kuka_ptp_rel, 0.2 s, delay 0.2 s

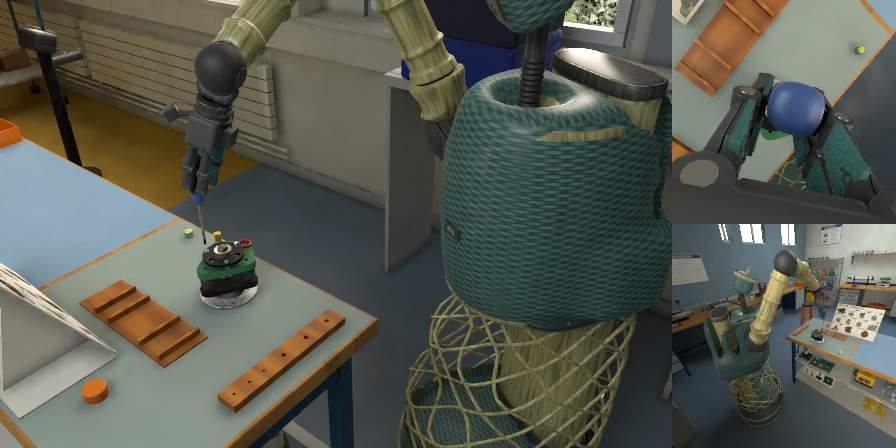R joints 160 14 30 109 -46 -60 85, 691 -118 275, 26 -21 -94, -60 -80 1, 30. Torso joints 510. Base. Camera 791 950 805, -28 -80 -53, -94 35 -3

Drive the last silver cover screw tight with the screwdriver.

PTP_REL {A1 -2.19, A2 7.93, A3 4.58, A4 1.84, A5 -2.49, A6 -0.18, A7 -20.17}
GRIP(0.0)
SET_torso({t1 -0.8})
